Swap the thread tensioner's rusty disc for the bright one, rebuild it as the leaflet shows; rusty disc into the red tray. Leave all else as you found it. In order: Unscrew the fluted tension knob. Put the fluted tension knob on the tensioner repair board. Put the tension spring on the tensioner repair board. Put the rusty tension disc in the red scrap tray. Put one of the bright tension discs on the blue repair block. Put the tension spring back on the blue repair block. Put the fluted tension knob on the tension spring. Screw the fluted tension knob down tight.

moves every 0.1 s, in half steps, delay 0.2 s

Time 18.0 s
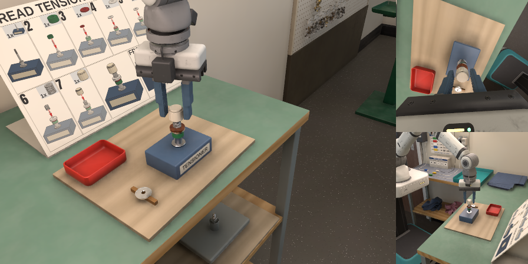C535 R487585389500600500589500454035e539483326

R502500500500612500500
R500500498502612500500
R500500498502612500500
R500498500500612500500
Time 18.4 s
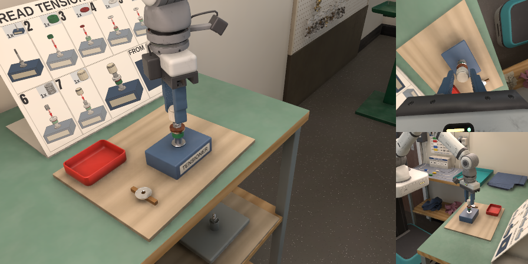C535 R487585389500600500535500406035e539483326

R500498502500612500500
R500500500500604500500
R500500498500564500500
R500500500500524500500
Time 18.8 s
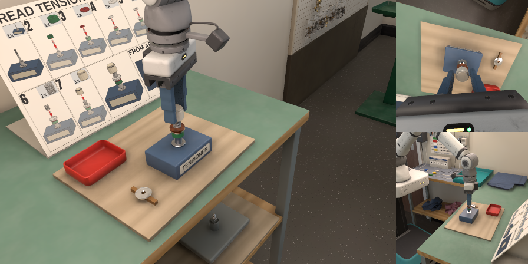C535 R487585389500600500454500411035e540483326

hold
R500500500500500500493
hold
hold
hold
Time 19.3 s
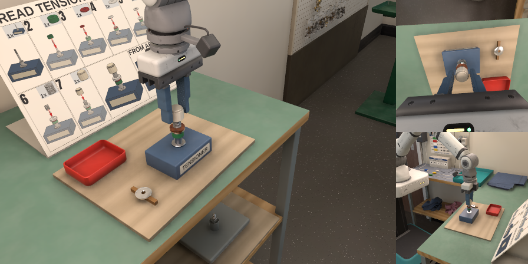C535 R487585389500600500438500422035e540483326

R500498500500500500493
hold
R500498498500500500493
hold
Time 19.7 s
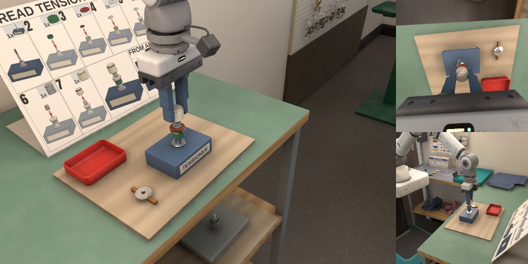C535 R487585389500600500438500422025e540483326

R500498500500492500500
R500498500500452500500
R500498500500412500500
R500498500500392500500
R500498500500388500500
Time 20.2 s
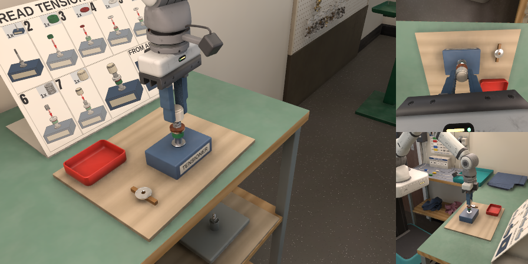C535 R487585389500600500450500413024e539483326

R502498500500388500500
R502498500500388500500
R500498500500388500500
R500498500500388500500
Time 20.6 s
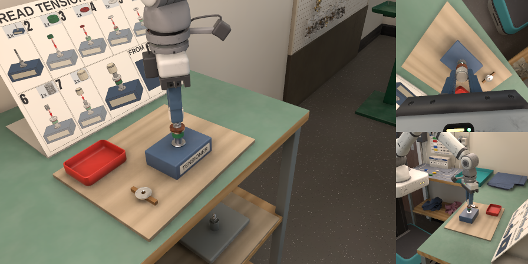C535 R487585389500600500539500408024e539483325

R500498500498388500500
R500498502498388500500
R500498502500388500500
R500498502500388500500
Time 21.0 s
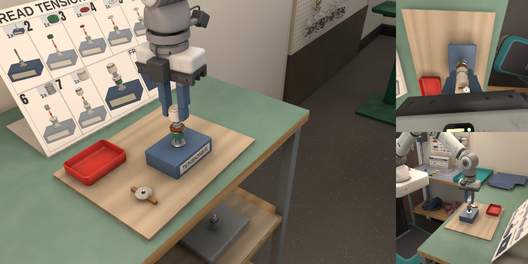C535 R487585389500600500590500457024e539483325

R500496502500388502500
R500496502500388502500
R498496502500388500500
R498496502500388500500
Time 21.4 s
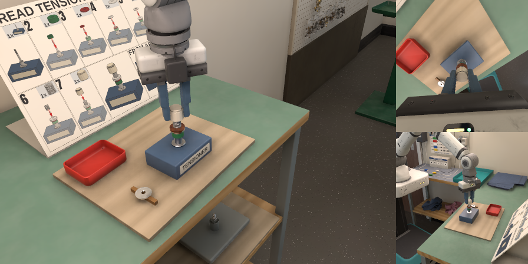C535 R487585389500600500592500539024e540483325

R498496502500388500500
R498496500498388500500
R498496500498388500500
R498496500498388500500
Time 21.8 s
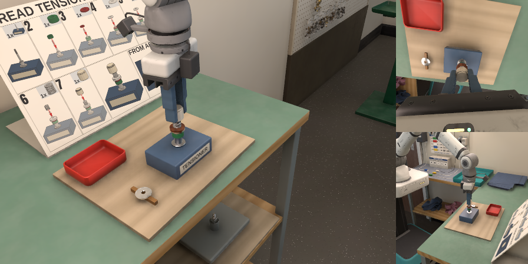C535 R487585389500600500533500594024e540483325

R498496500500388502500
R498496500498388502500
R498496500498388500500
R498496500500388500500
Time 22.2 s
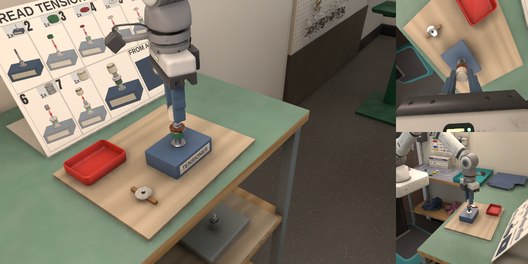C535 R487585389500600500452500588024e540483325

R498496500500388500500
R498496498500388500500
R498496498500388500500
R500496498498396500500
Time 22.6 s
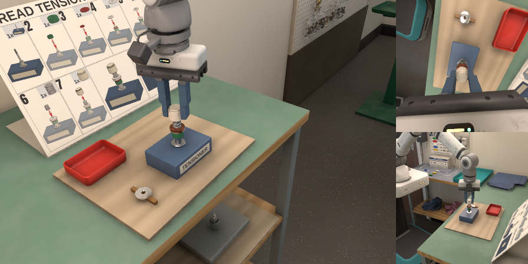C535 R487584389500600500403500524024e540483325

R500496498498436500500
R500496498500476500500
hold
hold
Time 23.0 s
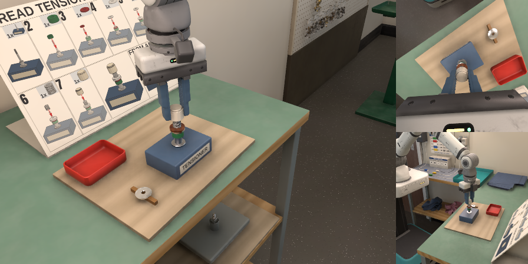C535 R487584389500600500410500457024e539483325

R500496498500500500511
hold
hold
hold
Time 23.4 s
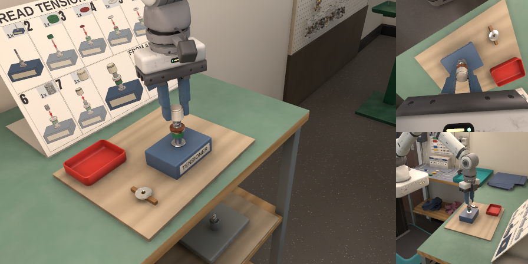C535 R487584389500600500411500454025e539483325

R500500500500508500500
R500500500500548500500
R500500500500588500500
R502500500500608500500
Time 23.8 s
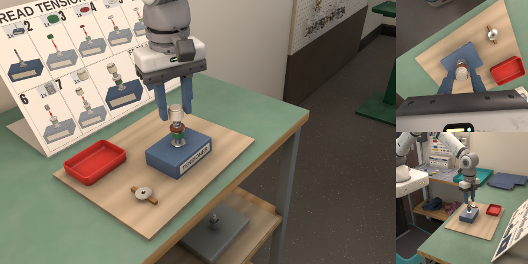C535 R487584389500600500408500460035e540483325

R502500500500612500500
R500500500500612500500
R500500500500612500500
R500500500500612500500
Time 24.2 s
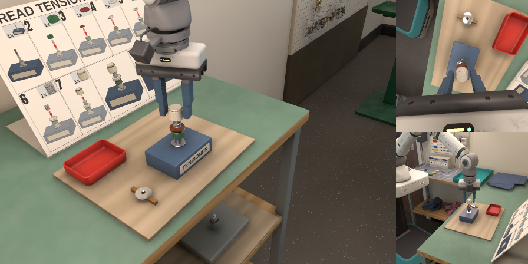C535 R487584389500600500412500547035e540483325

R500500500500612500500
R500500498500612500500
R500500498500612498500
R500498500500612498500
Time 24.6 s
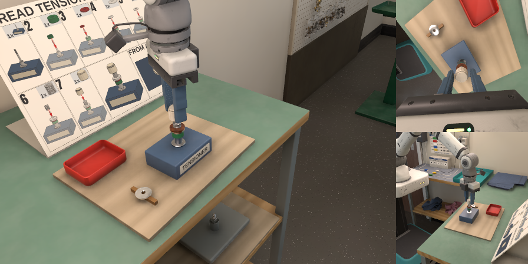C535 R487584389500600500466500594035e540483325

R500500500500612500500
R502500500500612500500
R500500500500612500500
R500498500500612500500
